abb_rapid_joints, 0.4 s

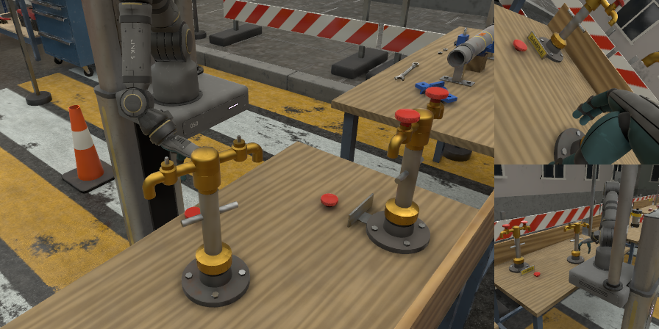R joints 55 25 0 133 -95 -41 32, 346 -195 160, 13 2 -99, 96 27 13, 61, tips 13 3 105, 18 76 105, 3 76 105. Torso joints 584. Base. Camera 1018 -743 727, -58 62 -53, 74 67 -3
MoveAbsJ [55.5,25.0,0.0,132.6,-94.9,-41.3,32.1], vmax, fine, tool0;
g_MoveTo 60.6;
Set_thumb [12.9,2.7,104.7];
Set_index [17.8,75.7,105.5];
Set_middle [3.3,76.3,105.3];
Set_torso [583.8];
Set_base [0.0,0.0,0.0];

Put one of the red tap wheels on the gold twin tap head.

MoveAbsJ [57.3,39.4,-0.1,130.5,-96.0,-37.1,16.8], vmax, fine, tool0;
g_MoveTo 60.5;
Set_thumb [12.9,3.4,105.0];
Set_index [17.8,75.5,105.5];
Set_middle [3.3,75.8,105.3];
Set_base [-0.1,0.0,0.0];
